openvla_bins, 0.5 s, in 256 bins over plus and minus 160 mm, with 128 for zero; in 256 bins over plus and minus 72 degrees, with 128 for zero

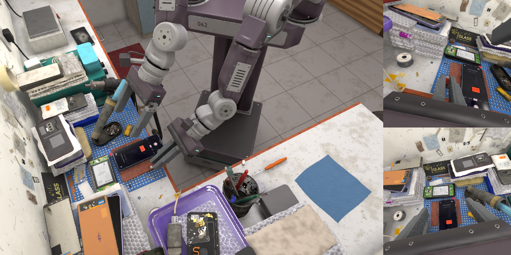R -180 -20 736, -50 74 45, -56 -68 48, 92. L -105 106 788, -72 64 26, -48 -73 48, 10. Camera 757, 0 -57 -82

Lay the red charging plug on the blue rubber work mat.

128 128 128 128 127 128 214 91 164 127 127 129 126 0
